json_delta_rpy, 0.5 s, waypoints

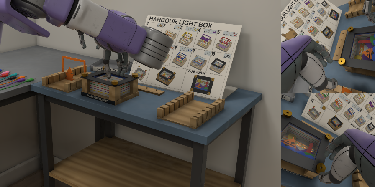R 476 -74 116, 0 0 -100, 99 -14 0, 38, tips 15 20 124, 24 73 125, 6 73 125, -10 41 66. L 576 129 168, 0 0 -100, -65 76 0, 38, tips 15 -20 124, 24 -72 125, 6 -73 125, -10 -40 66. Base. Camera -519 -898 503, 77 55 -34, 59 -81 2

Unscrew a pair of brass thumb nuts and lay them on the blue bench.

{"right": {"position": {"x": 0.0, "y": 0.0, "z": 0.2}, "rotation": {"roll": 0.1, "pitch": 0.0, "yaw": 0.0}, "grip": 0.28, "thumb": {"thumb_x": 0.5, "thumb_y": 9.0, "thumb_z": -2.0}, "index": {"index_x": -0.5, "index_y": -5.8, "index_z": -1.0}, "middle": {"middle_x": -0.3, "middle_y": -5.6, "middle_z": -1.5}, "ring": {"ring_x": 0.0, "ring_y": 0.0, "ring_z": -1.5}}, "left": {"position": {"x": 18.9, "y": -56.8, "z": -49.3}, "rotation": {"roll": -0.1, "pitch": -0.7, "yaw": -26.4}, "grip": 0.28, "thumb": {"thumb_x": 0.5, "thumb_y": -9.0, "thumb_z": -2.0}, "index": {"index_x": -0.5, "index_y": 5.8, "index_z": -1.0}, "middle": {"middle_x": 0.0, "middle_y": 5.6, "middle_z": -1.5}, "ring": {"ring_x": 0.0, "ring_y": 0.0, "ring_z": -1.0}}}
